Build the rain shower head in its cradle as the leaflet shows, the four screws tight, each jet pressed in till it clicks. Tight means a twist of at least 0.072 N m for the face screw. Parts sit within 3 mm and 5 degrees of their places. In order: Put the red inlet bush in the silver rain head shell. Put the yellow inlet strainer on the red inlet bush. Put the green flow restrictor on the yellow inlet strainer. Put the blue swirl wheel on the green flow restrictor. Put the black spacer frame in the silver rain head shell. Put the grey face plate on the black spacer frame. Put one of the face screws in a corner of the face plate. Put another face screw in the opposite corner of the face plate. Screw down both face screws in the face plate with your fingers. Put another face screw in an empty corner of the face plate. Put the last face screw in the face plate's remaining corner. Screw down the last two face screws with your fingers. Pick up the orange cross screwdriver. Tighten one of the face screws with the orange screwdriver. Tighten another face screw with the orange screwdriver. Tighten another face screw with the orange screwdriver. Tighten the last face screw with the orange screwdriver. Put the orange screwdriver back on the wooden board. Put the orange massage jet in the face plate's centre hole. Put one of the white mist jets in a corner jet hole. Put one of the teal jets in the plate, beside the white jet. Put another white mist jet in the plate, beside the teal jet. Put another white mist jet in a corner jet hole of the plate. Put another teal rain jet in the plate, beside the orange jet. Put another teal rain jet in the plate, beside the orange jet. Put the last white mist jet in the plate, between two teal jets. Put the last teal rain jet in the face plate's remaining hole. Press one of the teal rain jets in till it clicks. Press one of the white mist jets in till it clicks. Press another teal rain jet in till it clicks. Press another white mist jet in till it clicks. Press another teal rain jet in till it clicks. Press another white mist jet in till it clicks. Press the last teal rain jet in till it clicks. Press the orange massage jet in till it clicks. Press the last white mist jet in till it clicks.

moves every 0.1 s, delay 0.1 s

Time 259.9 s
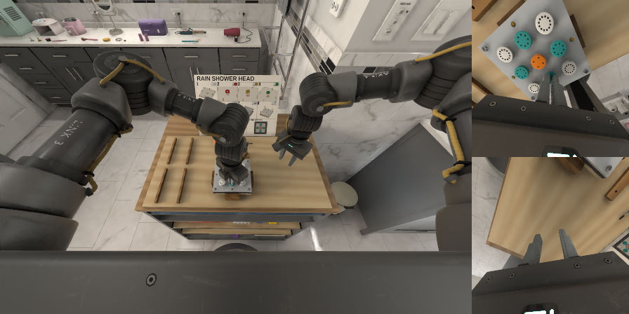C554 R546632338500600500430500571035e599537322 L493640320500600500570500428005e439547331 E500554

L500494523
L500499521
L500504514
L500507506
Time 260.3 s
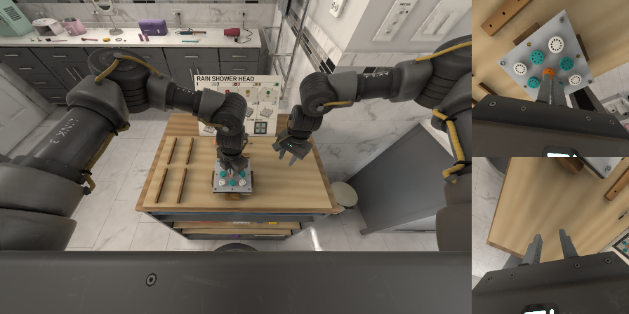C554 R546631338500600500430500571035e599537323 L493639329500600500570500429005e438546331 E500554

L500509501
L500511499
L500513499
L500517499
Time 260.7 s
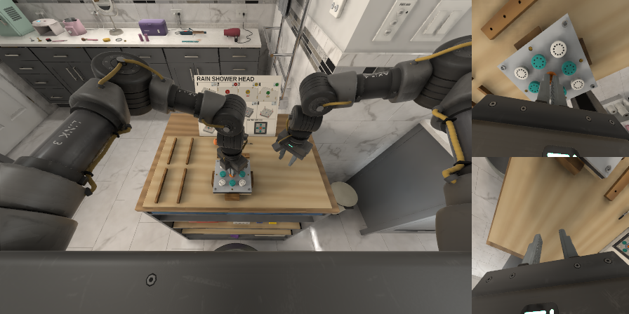C554 R546631339500600500430500571035e599537323 L493641330500600501570500429005e438547332 E500554

L500518499
hold
hold
hold
hold
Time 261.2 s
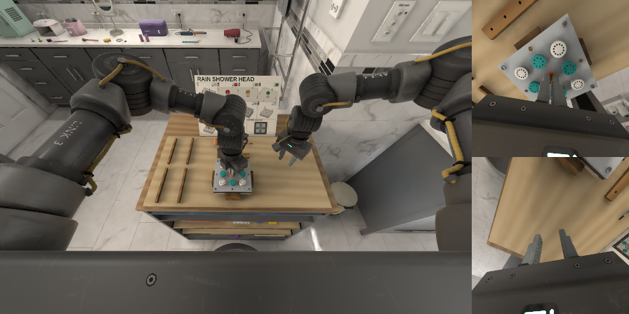C554 R546632339500600500430500571035e599537324 L493641331500600501570501429005e438548332 E500554

L500507499e501501500
L498498497e498495500
L488493488e489494500
L478491477e478494501
L475495473e477496501
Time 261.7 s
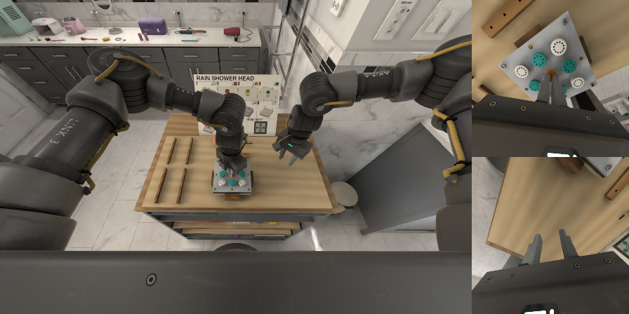C554 R546631338500600500430500571035e599537321 L491639327500600500570500429005e436545330 E500554

L478501478e484500500
L487505488
L496507497
L501509500
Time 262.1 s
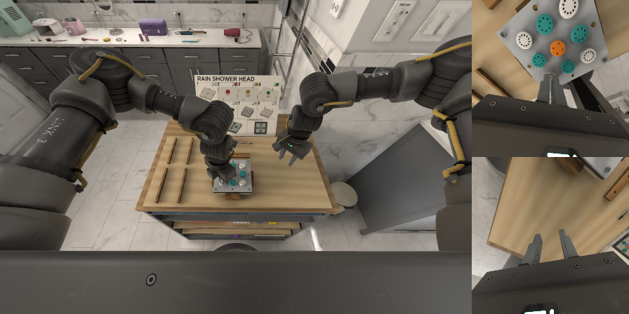C554 R547631339500600500430500571035e600537323 L483639320500600500570500429005e430546332 E500554

L501511500
L500514499
L500518499
L500519499
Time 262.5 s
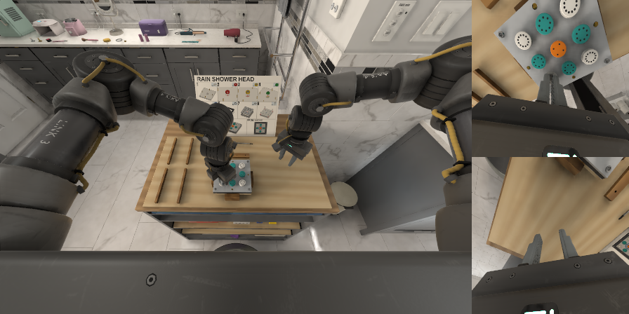C554 R546632339500600500430500571035e599537323 L483641320500600501570501429005e429547332 E500554

L500518499
hold
hold
hold
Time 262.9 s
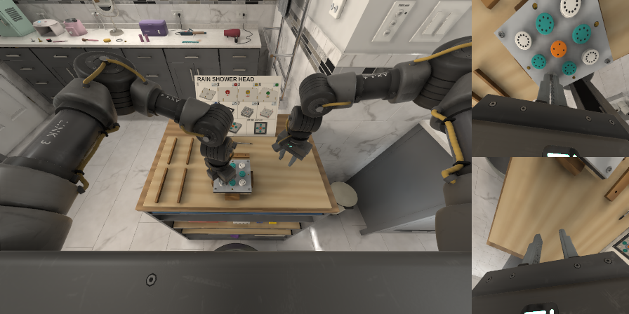C554 R546632339500600500430500571035e599537324 L483641321500600501570501429005e429547332 E500554

L496505499499500500540
L489492500499500500540
L469486502499500500540
L453483504500500500540
L442487505500500500539e443486489
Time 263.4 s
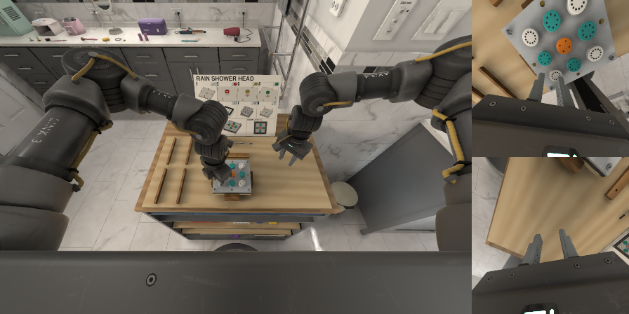C554 R546632338500600500430500571035e598537322 L477638320500600500570500429031e423545330 E500554

L442491505e440488486
L442492507e439490481
L444493507e443493478
L453495505e454495479
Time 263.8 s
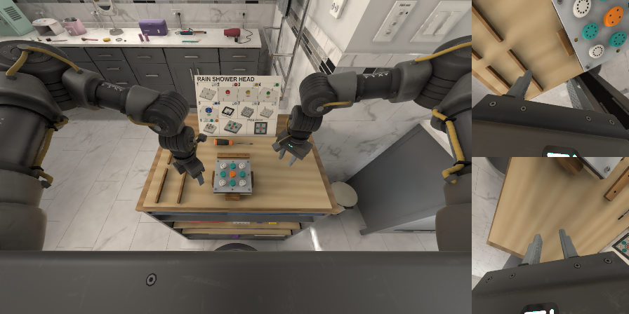C554 R546632338500600500430500571035e599537322 L454634323500600500570500429070e399540325 E500554

L465495503
L481497501
L494499501
hold
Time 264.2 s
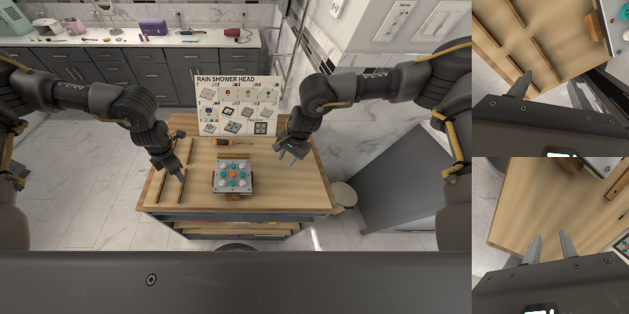C554 R547632338500600500430500571035e600537323 L439632324500600500570500429070e384539318 E500554

hold
L500500500
hold
hold
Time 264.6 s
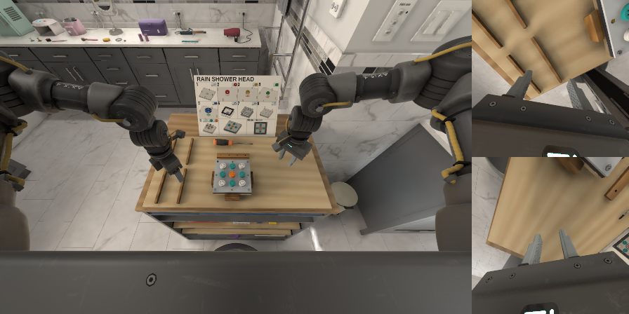C554 R546632338500600500430500571035e599537322 L439632324500600500570500429070e384539318 E500554

hold
hold
hold
hold
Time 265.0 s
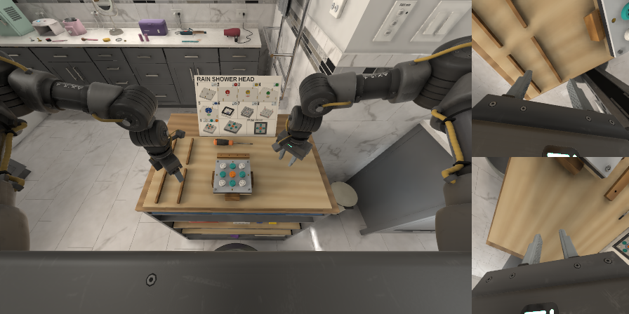C554 R546632338500600500430500571035e599537322 L439632324500600500570500429070e384539318 E500554

hold
hold
hold
hold
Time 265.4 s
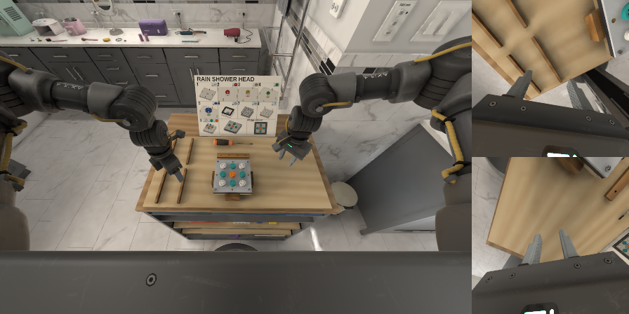C554 R546632338500600500430500571035e599537322 L439632324500600500570500429070e384539318 E500554

hold
hold
hold
hold
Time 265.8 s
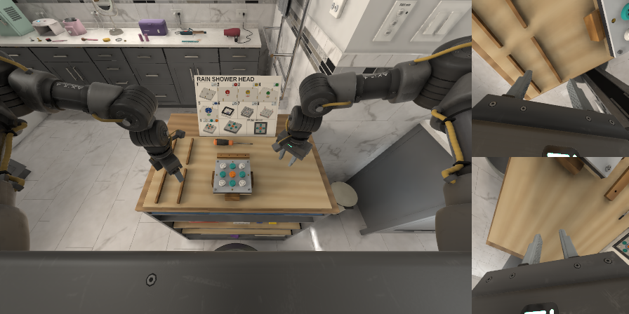C554 R546632338500600500430500571035e599537322 L439632324500600500570500429070e384539318 E500554

done
